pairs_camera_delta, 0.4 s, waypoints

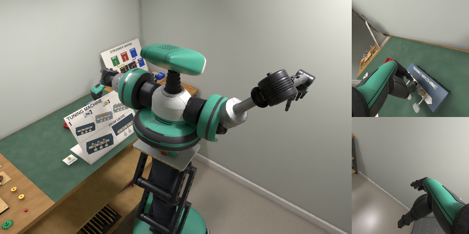R 564 -70 1210, -5 78 62, 50 -52 69, 96, tips 15 -12 123, 21 106 124, 4 106 125, -13 107 122, -28 104 102. L -572 -131 1777, -6 79 62, 84 -29 45, 3, tips 16 -34 124, 16 -60 126, 6 -45 62, -10 -43 56, -22 -42 51. Base. Camera 1092, 5 -78 -62

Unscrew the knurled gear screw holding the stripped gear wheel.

R: position x=+0 y=+0 z=+0 | L: position x=+0 y=+0 z=+1 rotation rx=-1.8 ry=+25.8 rz=+19.7 grip=+5 thumb thumb_x=+0 thumb_y=+2 thumb_z=+0 index index_x=+0 index_y=-2 index_z=-1 middle middle_x=+0 middle_y=+0 middle_z=+0 ring ring_x=+0 ring_y=+1 ring_z=+0 little little_x=+1 little_y=+0 little_z=+0 | base forward=+0 left=+0 turn_left=+0.0
